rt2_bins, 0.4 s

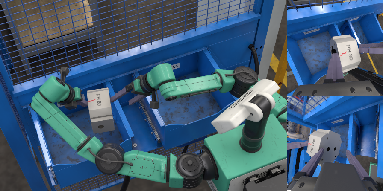R 464 292 304, 33 58 -74, 0 -79 -62, 75. L 487 429 330, 25 -40 -88, -33 -89 31, 0. Camera -567 558 1713, 58 -19 -79, -37 -93 -4

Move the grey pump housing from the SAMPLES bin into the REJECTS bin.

0 128 128 98 128 128 128 0 129 128 98 128 128 128 255
